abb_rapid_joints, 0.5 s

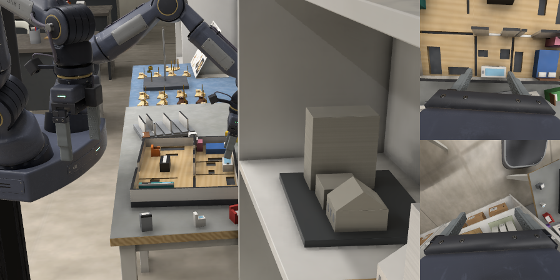R joints -4 9 -31 92 -14 72 -23, 386 -430 338, 0 0 -100, 0 100 0, 110. L joints 1 57 -12 74 -8 63 11, 516 250 89, -27 -7 -96, -22 98 -1, 78. Torso joints 590. Base. Camera 888 -1392 709, -24 91 -33, 97 25 -2
T_ROB_R: MoveAbsJ [-4.3,8.6,-31.5,91.6,-14.1,72.5,-23.3], vmax, fine, tool0;
T_ROB_R: g_MoveTo 110.0;
T_ROB_L: MoveAbsJ [1.1,56.7,-12.1,74.0,-8.4,63.5,10.9], vmax, fine, tool0;
T_ROB_L: g_MoveTo 78.2;
Set_torso [589.9];
Set_base [0.0,0.0,0.0];

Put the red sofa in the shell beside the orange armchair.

T_ROB_L: MoveAbsJ [-10.2,58.6,-8.0,76.3,-17.2,51.0,3.3], vmax, fine, tool0;
T_ROB_L: g_MoveTo 97.8;
Set_base [-0.2,-0.1,0.0];
